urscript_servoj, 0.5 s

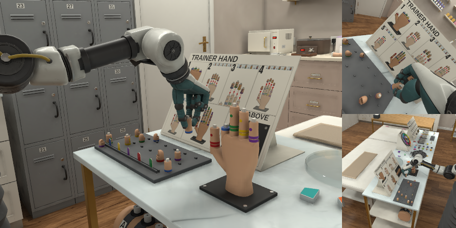R joints 24 20 76 31 -66 -23, 558 -348 110, 0 -2 -100, 96 28 -1, 12, tips 14 31 124, 24 57 125, 6 59 125, -11 42 56, -22 42 51. Torso joints 453. Base. Camera 44 -962 331, 58 78 -24, 79 -61 -5
servoj([0.4141, 0.3416, 1.3343, 0.5351, -1.1596, -0.3932])
rq_move(224)
set_thumb([0.014, 0.031, 0.124])
set_index([0.024, 0.057, 0.125])
set_middle([0.006, 0.059, 0.125])
set_ring([-0.011, 0.042, 0.056])
set_little([-0.022, 0.042, 0.051])
set_torso([0.453])
set_base([0.000, 0.000, 0.0000])

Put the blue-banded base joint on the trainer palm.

servoj([0.4528, 0.5954, 1.3984, 0.7288, -1.3163, -0.3607])
rq_move(255)
set_thumb([0.016, 0.041, 0.121])
set_index([0.023, 0.052, 0.123])
set_middle([0.006, 0.056, 0.124])
set_ring([-0.011, 0.043, 0.056])
set_little([-0.021, 0.041, 0.051])
set_base([0.000, 0.000, 0.0002])
